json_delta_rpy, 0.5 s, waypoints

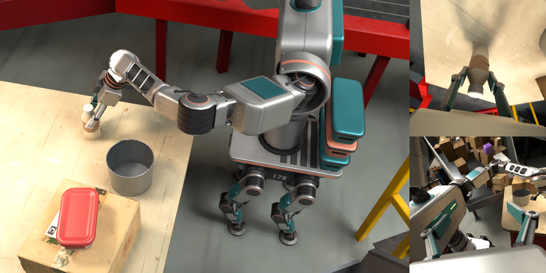R 389 -55 1213, -40 88 -25, 92 39 -11, 144. L 731 348 899, 46 16 -87, -34 94 -1, 55. Camera 270 1366 2142, 4 -63 -77, -98 -16 8

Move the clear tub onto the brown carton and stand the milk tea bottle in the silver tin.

{"right": {"position": {"x": -0.1, "y": -0.1, "z": 0.1}}, "left": {"position": {"x": -23.2, "y": 19.4, "z": 65.9}, "rotation": {"roll": 0.4, "pitch": -0.3, "yaw": 0.5}, "grip": 0.31}}
